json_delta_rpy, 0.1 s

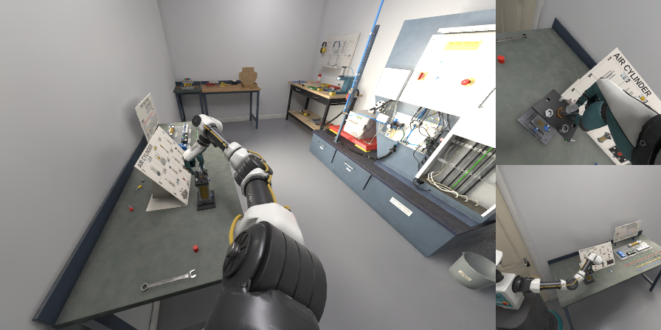R 412 -616 1038, 1 0 -100, 73 69 1, 6, tips 16 31 125, 16 59 126, 6 45 70, -10 42 62, -21 40 57. Base. Head -74 35. Camera 22 -92 1510, 21 -79 -58, -96 -27 1

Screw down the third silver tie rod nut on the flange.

{"arm": {"grip": 0.09, "thumb": {"thumb_x": -5.3, "thumb_y": 0.2, "thumb_z": 0.8}, "index": {"index_x": 4.0, "index_y": -0.1, "index_z": 0.6}}}
